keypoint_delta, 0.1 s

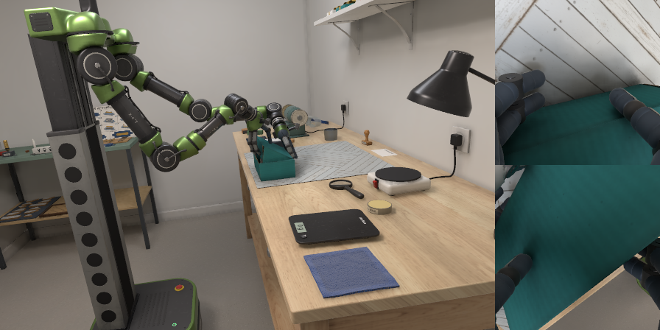R 36 338 1443, 24 96 12, -60 25 -76, 85, tips 0 -51 145, 12 52 147, -12 50 147. L 161 401 1471, 30 89 -33, -14 -30 -94, 59, tips 0 38 145, 12 -37 147, -12 -38 147. Base. Camera 1323, -3 28 96, 99 10 0

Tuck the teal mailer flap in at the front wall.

R486511498507495499516500505t500501500i500497501m500500500 L500500500t500500500i500500500m500499500 B500500500
